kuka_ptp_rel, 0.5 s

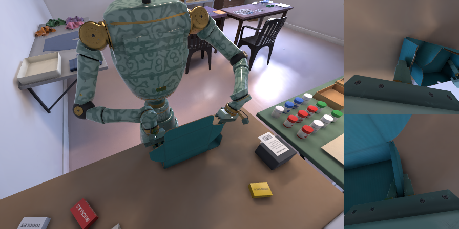R joints 31 32 -68 109 33 -90 97, 420 -125 22, 52 2 -85, 1 -100 -1, 12. L joints 38 47 -53 98 96 -84 62, 423 206 59, 0 -39 -92, 3 -92 39, 0. Torso joints 377. Base. Camera 812 -207 723, -64 26 -72, 39 92 -2

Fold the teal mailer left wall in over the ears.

R: GRIP(11.9)
L: PTP_REL {A1 -0.65, A2 -1.78, A3 -0.45, A4 -1.13, A5 -1.64, A6 1.72, A7 -0.75}
L: GRIP(0.1)
